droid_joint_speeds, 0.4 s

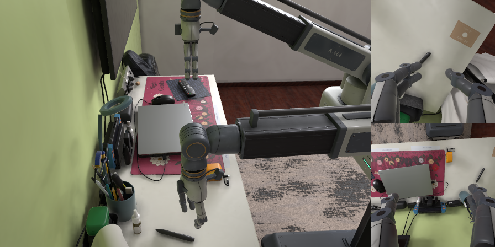R joints 1 113 230 0 -113 -91, 647 -176 392, 0 0 -100, 0 100 0, 126, tips 0 -75 146, 12 74 147, -12 74 147. L joints 4 90 189 0 -90 -74, 658 209 136, 0 -1 -100, -34 94 0, 44, tips 0 32 145, 12 -30 147, -12 -30 147. Torso joints 615. Camera 705 791 820, -4 -83 -56, -100 4 0

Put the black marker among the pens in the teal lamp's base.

[0.00, 0.00, 0.000, 0.00, 0.00, 0.00, 0.00, 0.000, 0.000, 0.000, 0.000, 0.000, 0.000, 0.000, 0.000, 0.000, -0.05, -0.10, 0.019, -0.01, 0.08, -0.65, 0.65, 0.000, 0.000, 0.000, 0.000, 0.000, 0.000, 0.000, 0.000, 0.000, 0.000]
